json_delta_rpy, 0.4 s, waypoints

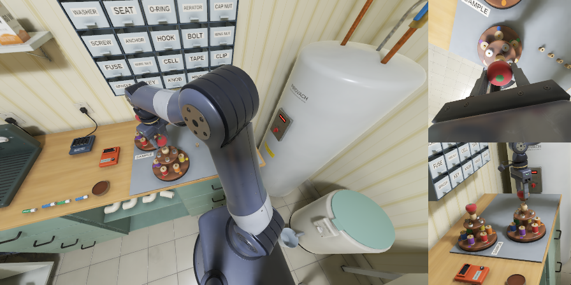R 452 289 220, 1 0 -100, 74 -67 0, 51. Base. Camera 22 146 700, 61 -13 -78, -20 -98 1

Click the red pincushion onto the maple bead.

{"arm": {"position": {"x": 0.1, "y": -0.5, "z": -17.8}, "rotation": {"roll": 0.0, "pitch": 0.5, "yaw": 0.0}, "grip": 0.38}}
